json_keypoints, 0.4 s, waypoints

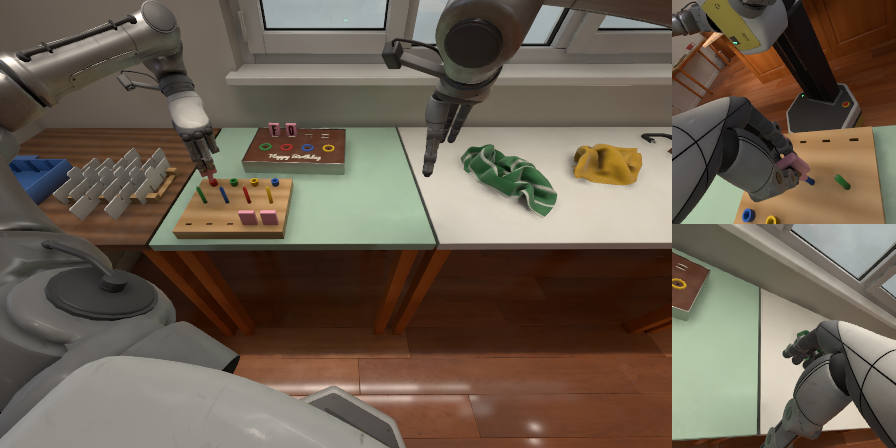R 560 54 247, 0 0 -100, 100 0 0, 104, tips 9 -10 133, 25 112 135, 7 113 135, -11 113 131. L 441 538 149, -1 0 -100, 51 86 0, 7, tips 16 -38 134, 26 -61 136, 6 -61 135, -11 -47 60. Base. Camera 126 37 487, 60 29 -74, 43 -90 0
{"right": {"points": [559.8, 54.0, 366.8, 497.8, 53.8, 246.9, 621.5, 53.8, 246.7], "thumb": [8.8, -10.0, 133.1], "index": [24.9, 112.2, 134.9], "middle": [6.5, 112.7, 135.3], "ring": [-11.4, 113.1, 131.3]}, "left": {"points": [441.4, 537.9, 268.8, 447.5, 549.8, 148.7, 433.7, 526.5, 148.8], "thumb": [16.4, -37.7, 134.2], "index": [25.5, -61.1, 135.6], "middle": [6.2, -60.8, 135.2], "ring": [-10.7, -46.9, 60.3]}, "base": [0.0, 0.0, 0.000]}

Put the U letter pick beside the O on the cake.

{"right": {"points": [559.9, 54.0, 366.9, 497.6, 53.6, 247.1, 621.3, 53.6, 246.7]}, "left": {"points": [510.1, 528.7, 266.9, 510.6, 539.1, 146.9, 508.6, 519.2, 146.9], "thumb": [15.5, -53.7, 128.9], "index": [23.8, -52.1, 132.4], "middle": [5.8, -53.3, 131.9], "ring": [-10.7, -47.0, 60.3]}, "base": [0.2, 0.1, 0.000]}
